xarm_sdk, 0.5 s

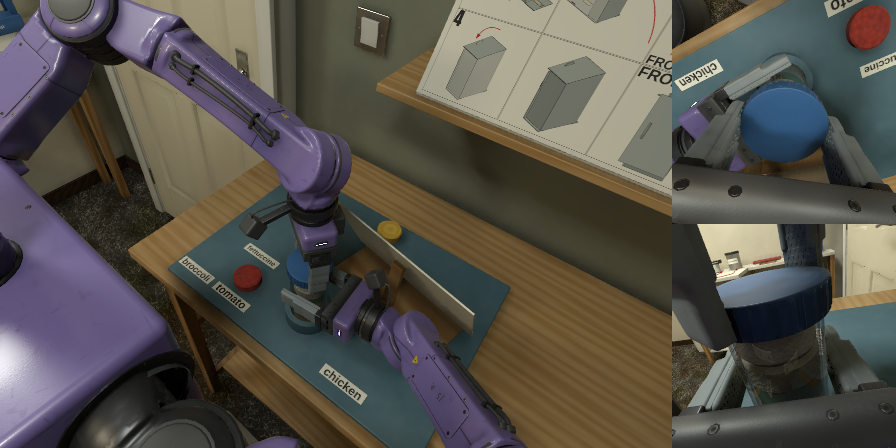R 372 -94 104, -11 99 -8, 99 11 0, 69. L 374 -109 165, 0 0 -100, 54 84 0, 73. Base. Camera 75 -360 682, 56 39 -73, 63 -77 7
right.set_servo_cartesian([372.2, -94.4, 103.7, 176.6, -85.5, 99.5])
right.set_gripper_position(625)
left.set_servo_cartesian([374.1, -109.5, 165.3, -179.9, 0.3, 147.1])
left.set_gripper_position(662)
base.move(0.0, 0.0, 0.0)

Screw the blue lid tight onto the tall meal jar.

right.set_servo_cartesian([372.6, -94.7, 103.5, 177.5, -85.6, 98.8])
right.set_gripper_position(536)
left.set_servo_cartesian([375.3, -109.1, 162.9, -179.9, 0.1, 74.2])
left.set_gripper_position(578)
base.move(-0.1, 0.0, 0.0)
